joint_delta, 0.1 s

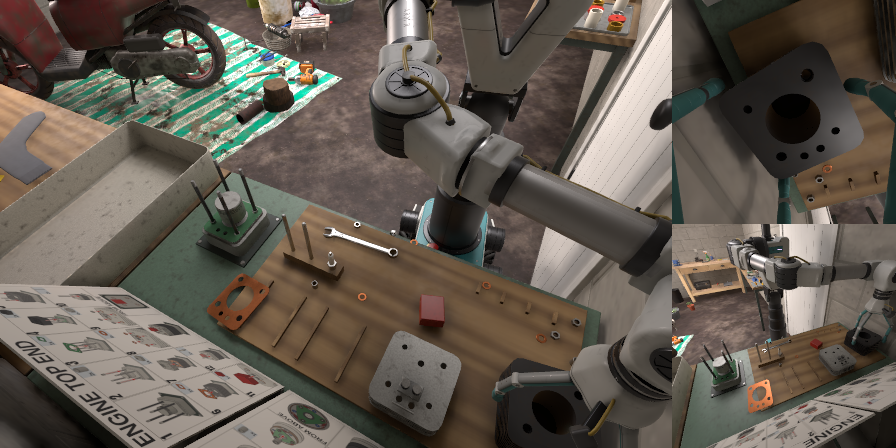R joints 84 -6 -87 60 80 -89 -143, 649 161 62, 0 1 -100, -87 -49 0, 148, tips 0 -80 200, 70 40 199, -70 40 199. Torso joints 317. Base. Camera 846 -64 662, -57 -25 -78, -32 94 -7

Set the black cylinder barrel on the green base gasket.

R497500497499498504500499t500500500i500500501m500500501 B500500500
